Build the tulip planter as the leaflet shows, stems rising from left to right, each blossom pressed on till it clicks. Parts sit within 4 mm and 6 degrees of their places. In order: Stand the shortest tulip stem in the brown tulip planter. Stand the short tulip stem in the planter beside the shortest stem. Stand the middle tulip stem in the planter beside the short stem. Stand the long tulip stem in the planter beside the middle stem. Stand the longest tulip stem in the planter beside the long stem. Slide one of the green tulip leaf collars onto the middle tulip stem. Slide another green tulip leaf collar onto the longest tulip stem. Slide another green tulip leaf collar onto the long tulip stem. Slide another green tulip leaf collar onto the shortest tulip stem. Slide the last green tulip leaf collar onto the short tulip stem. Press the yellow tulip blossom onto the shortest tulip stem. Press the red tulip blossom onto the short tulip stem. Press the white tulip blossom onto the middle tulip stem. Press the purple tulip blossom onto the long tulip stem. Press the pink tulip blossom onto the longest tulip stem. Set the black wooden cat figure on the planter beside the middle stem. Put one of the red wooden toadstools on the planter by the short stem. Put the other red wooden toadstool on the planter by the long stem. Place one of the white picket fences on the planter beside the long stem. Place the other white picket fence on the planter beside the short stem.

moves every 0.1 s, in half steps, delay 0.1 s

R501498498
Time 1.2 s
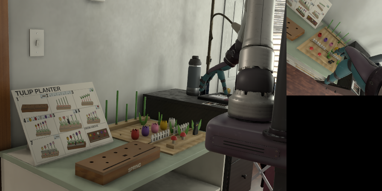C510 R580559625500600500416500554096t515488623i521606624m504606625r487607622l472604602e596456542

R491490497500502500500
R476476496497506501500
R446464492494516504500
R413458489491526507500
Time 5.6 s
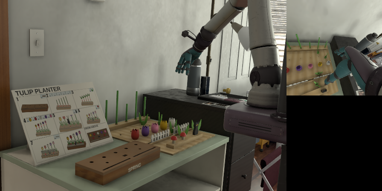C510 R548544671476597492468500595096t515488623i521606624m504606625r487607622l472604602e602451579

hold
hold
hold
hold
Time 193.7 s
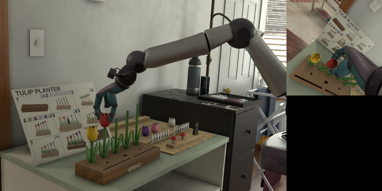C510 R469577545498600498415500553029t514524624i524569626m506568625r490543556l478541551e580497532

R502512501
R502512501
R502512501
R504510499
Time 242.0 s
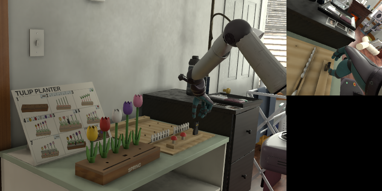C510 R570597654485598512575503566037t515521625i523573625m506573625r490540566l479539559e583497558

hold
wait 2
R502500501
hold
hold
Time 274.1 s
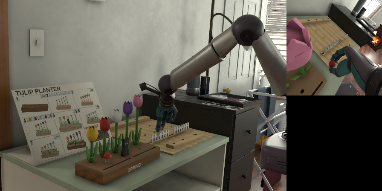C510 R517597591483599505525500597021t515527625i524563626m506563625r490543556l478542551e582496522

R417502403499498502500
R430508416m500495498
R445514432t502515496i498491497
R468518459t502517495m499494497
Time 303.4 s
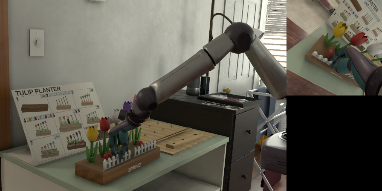C510 R484607533506600498418506556000t515540624i524555625m506555625r490543556l478542551e577501525

Rt500499500i500501500m500501500
Rt500498500i500503500m500503500
Rt500496500i500505500m500505500
Rt500494500i500506500m500505500r500498503l501498502
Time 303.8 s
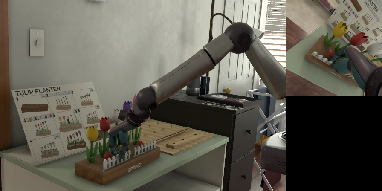C510 R484607533506600498418506556005t515537625i524558625m507558625r490543556l478542551e577501525

Ri500503500m500503500r500497504l500499503
Rt500498500r500498507l501498506
R502496501i500499500l500499504
R506480500r500500504
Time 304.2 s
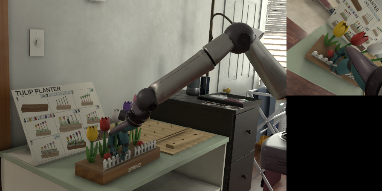C510 R484607533506600498418506556013t515533625i524561625m507561625r490540562l479540556e577501525

R512458502t500497500i500503500m500503500r500500502l500500502
R531428502t500485500i500515500m500515500r500500502
R551404505t500474499i500524500m500522500r500500502
R566388510i500521500m500521500l500500501
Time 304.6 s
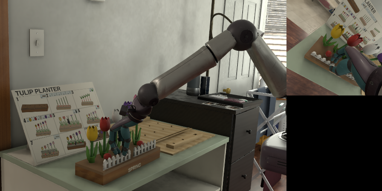C510 R488598533506600497418506557040t515520625i524575626m507575626r490540565l478540558e583494526

R572380519
R569378528t500495500
R564376535
R560376540l501499501
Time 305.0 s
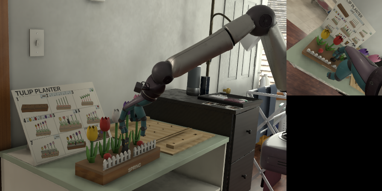C510 R498580536505600498418506556065t515507624i524586625m507586626r490540566l478540559e599482530

R557376543
R560378540
R562382534
R558398527
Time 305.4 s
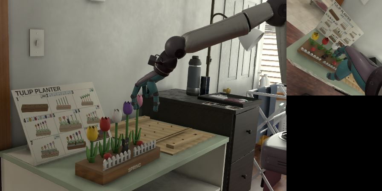C510 R507559543506600498418506556065t515506624i524586625m507587626r490540566l479539560e615476534

R547420518
R530452512
R515476505
hold
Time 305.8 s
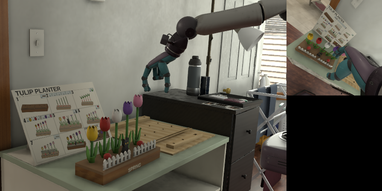C510 R514547546506600498418506556065t515506624i524586625m507587626r490540566l479539560e623474535

hold
hold
hold
hold
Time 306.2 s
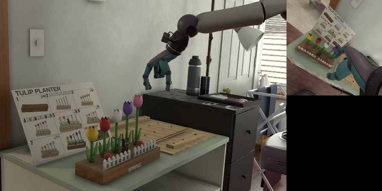C510 R515547546506600498418506556065t515506624i524586625m507587626r490540566l479539560e623474535

hold
hold
hold
hold
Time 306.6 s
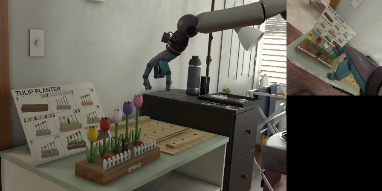C510 R515547547506600498418506556065t515506624i524586625m507587626r490540566l479539560e623474535

hold
hold
hold
hold
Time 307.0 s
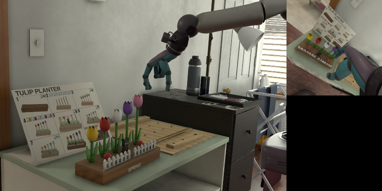C510 R515547547506600498418506556065t515506624i524586625m507587626r490540566l479539560e623474535

done
